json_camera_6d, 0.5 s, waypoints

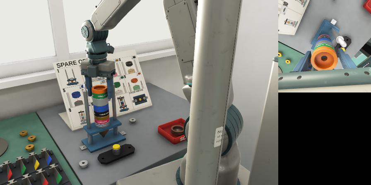R -140 5 873, 1 92 38, 95 11 -31, 68. Camera 541, -1 -92 -39
{"arm": {"position": [-0.140, 0.005, 0.873], "rotation": [0.326, -0.368, 0.871, 0.945, 0.113, -0.306], "gripper": 0.068}}

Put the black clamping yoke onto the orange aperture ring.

{"arm": {"position": [-0.126, -0.052, 0.822], "rotation": [0.323, -0.368, 0.872, 0.946, 0.114, -0.302], "gripper": 0.068}}
